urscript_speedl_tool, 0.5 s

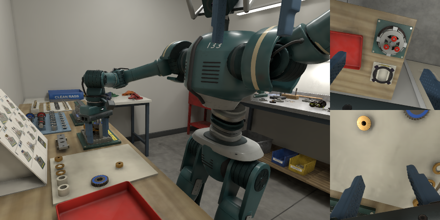R -238 263 673, 0 100 1, -45 1 -89, 63. L 126 -55 325, 0 100 0, 51 0 -86, 110. Base. Camera 379, 1 23 97, 100 -3 0

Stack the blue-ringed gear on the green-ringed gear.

speedl(in_tool([0.146, 0.141, 0.100, -0.01, 0.01, 0.04]), a=5) # right
rq_move(109) # right
speedl(in_tool([0.000, 0.000, 0.000, 0.00, 0.00, 0.00]), a=5) # left
rq_move(0) # left
set_base([0.000, 0.000, 0.000])
